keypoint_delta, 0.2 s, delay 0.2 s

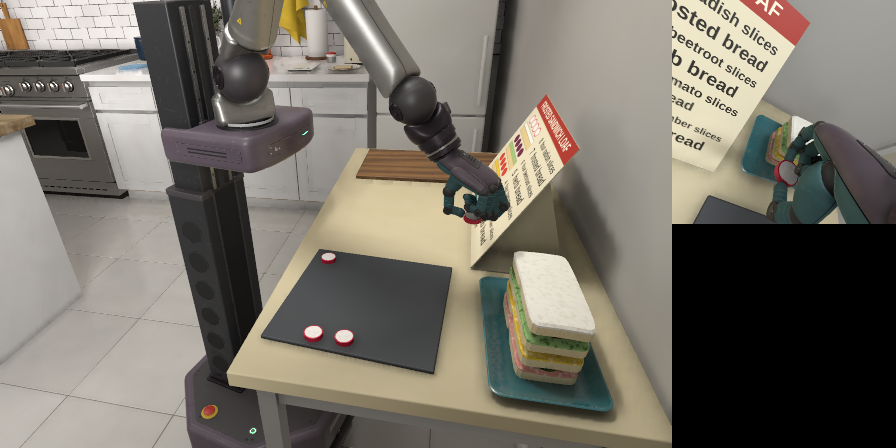R 226 377 693, 0 100 0, 90 0 -43, 15, tips 17 25 106, 17 66 108, 6 43 72, -10 41 64, -21 39 58. Base. Camera 522, -2 47 88, 100 4 0

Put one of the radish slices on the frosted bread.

R578501431502500493498500509t500500500i500498499m500500500r500499501l500500501 B500500500
